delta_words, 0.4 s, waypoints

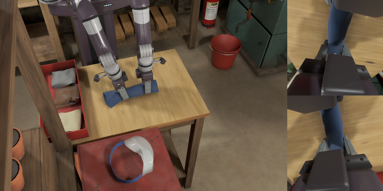R -124 1053 988, 24 97 2, 24 -4 -97, 52. L -16 1045 1014, 1 100 -5, -23 5 97, 45. Base. Camera 1874, -2 74 68, 100 3 0

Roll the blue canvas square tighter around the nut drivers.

R right 0 tipaway 0 close 1 L right 0 tipaway 0 close 2
